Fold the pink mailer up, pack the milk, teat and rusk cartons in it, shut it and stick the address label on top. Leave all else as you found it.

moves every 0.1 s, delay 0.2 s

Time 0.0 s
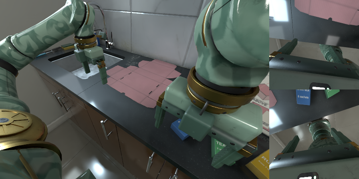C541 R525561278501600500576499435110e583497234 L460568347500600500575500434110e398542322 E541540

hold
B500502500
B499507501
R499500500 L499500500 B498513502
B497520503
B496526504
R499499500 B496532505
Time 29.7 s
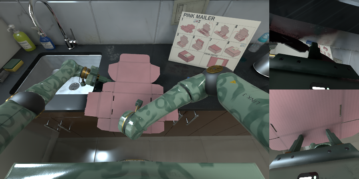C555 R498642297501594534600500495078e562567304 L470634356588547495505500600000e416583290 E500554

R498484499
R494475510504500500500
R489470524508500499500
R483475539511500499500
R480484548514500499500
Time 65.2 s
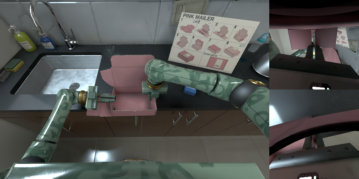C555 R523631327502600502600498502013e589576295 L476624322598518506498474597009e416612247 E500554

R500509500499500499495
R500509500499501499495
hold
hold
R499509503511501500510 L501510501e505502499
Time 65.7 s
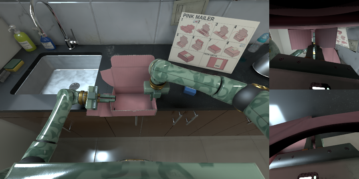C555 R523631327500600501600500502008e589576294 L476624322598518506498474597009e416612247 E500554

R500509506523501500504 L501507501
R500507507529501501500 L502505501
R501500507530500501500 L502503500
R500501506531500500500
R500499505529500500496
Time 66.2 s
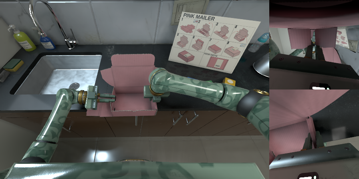C555 R523632328499595533600500502013e594581287 L476623322598519506499475597011e417612247 E500554

R500500502518500501500
R500503501
R500506501
R500509501
R500510501
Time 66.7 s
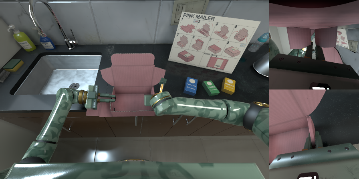C555 R523632330498579561600501502010e596586283 L476623322598519506499475597011e417612246 E500554

R500510501
R500509501
R500510501
hold
R500507501501500500514
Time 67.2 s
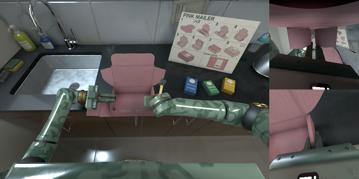C555 R523634330498579561600501502010e596586282 L476623322598519507498475597011e417612247 E500554

R500503500501500500500
R500497499499501500500
R500488497489501499500e498491510
R499480495478500499500e496481518
R499477493472500500500e494476522
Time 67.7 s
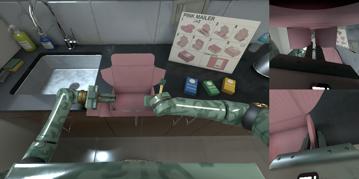C555 R523633329499582558600500501024e595585284 L476623322598519507498475597011e417612246 E500554

R499475492470500500500
R499474491470500500500
R499474492472500500476
R499483495482500501500
R499493498492500501500
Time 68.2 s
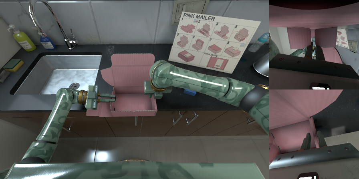C555 R523622326500599516600500501024e592574293 L476623322598519506498475597011e417612246 E500554

hold
hold
hold
R500506500
R500512500
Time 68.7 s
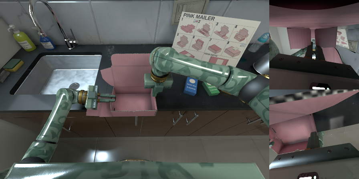C555 R522617324500600500600500501000e591569297 L476623322598519506498475597011e417612246 E500554

R500515499
R499513500
R500513500
R499510500 L501503500500500501503
R492498498501500500500 L500493499501500501503
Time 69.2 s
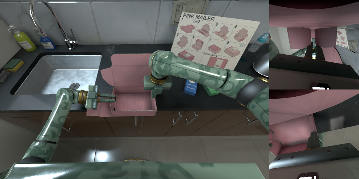C555 R522621325499600500600501501000e590571296 L476623322598519507498475597011e417612247 E500554

R482488497502500500518 L496483497503500502496
R469493496506500500500 L477482491513498506500e486498483
R465510495509500500540 L457488484523497509495e482497469
R477531495508500500537 L453496479527498511500e485497463
R493543498506500501518 L460502478529499513500e494499462
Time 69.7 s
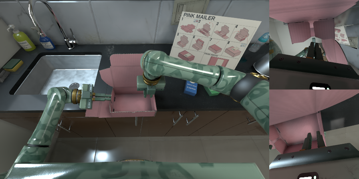C555 R511620323500600508600499501040e582571299 L467617318596526514499458591000e411611239 E500554

R502538499504500501500 L473510477529501514500e506502462
R502527499 L484516475528502515500e516503463
R500517499 L488518474528503516500e523503462
R500512499 L488518474529503516500e528503463
R501509499 L488518475529503516500e533501464
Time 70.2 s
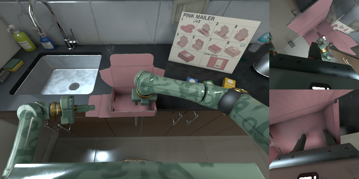C555 R509637322500599514600500501057e580582293 L453623305587538530516419556000e415612218 E500554

L488520477527503515500e537499467
L488528482523499509500e541499476
L490537490518495501500e540501489
L493541504510492493500e530505507
L498539517503492489500e518508522
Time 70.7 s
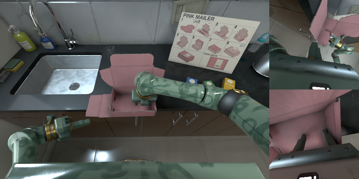C555 R509637323499599514600501501057e580582293 L446636295579536549533407516000e435612204 E500554

L504523528500495492500e510508528
L508505533
L506487525
L501474514499501501500
L500468505499504502500
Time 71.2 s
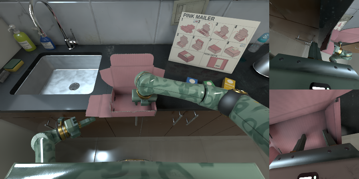C555 R509637323499599514600501501057e580582293 L448644307579526556521403515000e440615216 E500554

L503467503499509502500e479500503
L507468504498515503500e467500515
L510470508498520505510e456498526
L513474513498522505507e456495537
L515478518498521505515e463493546
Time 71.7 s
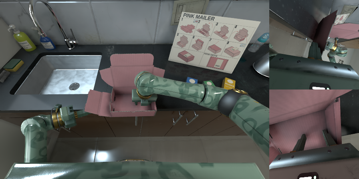C555 R509636323499599514600501501057e580582293 L450629310586531541528405513000e430615218 E500554

L516484522498519505500e473491550
L517489523499517505526
L520494522499514504500
L524498520500510503518
L527501513500505502500
